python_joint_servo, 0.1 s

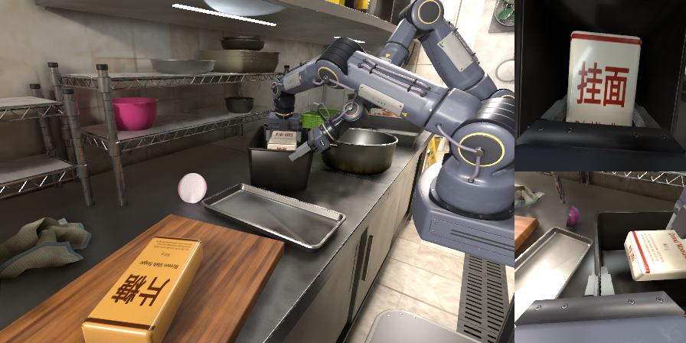R joints -40 54 -7 106 -139 26 135, 539 105 125, 70 31 -64, 47 -88 8, 3. L joints -10 71 23 47 -34 63 -30, 661 -34 115, 12 -23 -97, -88 -47 1, 100. Torso joints 534. Camera 106 904 406, 55 -76 -35, -81 -59 2
right.servo_j([-0.694, 0.946, -0.114, 1.846, -2.420, 0.448, 2.349])
right.gripper.move(0.003)
left.servo_j([-0.175, 1.237, 0.406, 0.816, -0.602, 1.101, -0.529])
left.gripper.move(0.100)
torso.move(0.534)

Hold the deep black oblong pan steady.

right.servo_j([-0.695, 0.946, -0.116, 1.845, -2.418, 0.444, 2.345])
right.gripper.move(0.000)
left.servo_j([-0.135, 1.305, 0.421, 0.841, -0.656, 1.018, -0.518])
left.gripper.move(0.083)
